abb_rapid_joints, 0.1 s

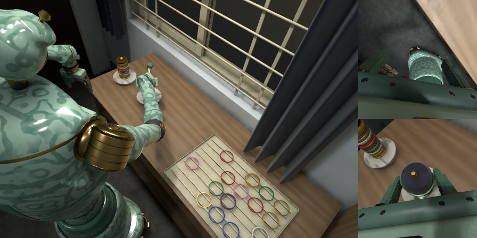R joints 50 1 -45 63 35 -55 -154, 659 17 126, 63 37 -68, 50 -87 0, 66. L joints 80 60 -91 115 102 -94 95, 423 279 165, 1 0 -100, 17 -98 0, 110. Torso joints 319. Base. Camera -132 -501 980, 58 23 -78, 42 -90 5
T_ROB_R: MoveAbsJ [49.6,1.5,-45.4,63.0,35.5,-55.4,-153.7], vmax, fine, tool0;
T_ROB_R: g_MoveTo 66.0;
T_ROB_L: MoveAbsJ [80.0,59.9,-91.2,114.6,102.5,-94.0,94.6], vmax, fine, tool0;
T_ROB_L: g_MoveTo 110.0;
Set_torso [319.1];
Set_base [0.0,0.0,0.0];

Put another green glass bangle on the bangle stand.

T_ROB_R: MoveAbsJ [49.2,0.6,-47.1,57.3,33.6,-48.5,-155.8], vmax, fine, tool0;
T_ROB_R: g_MoveTo 63.9;
T_ROB_L: MoveAbsJ [80.0,59.9,-91.2,114.6,102.5,-94.0,94.5], vmax, fine, tool0;
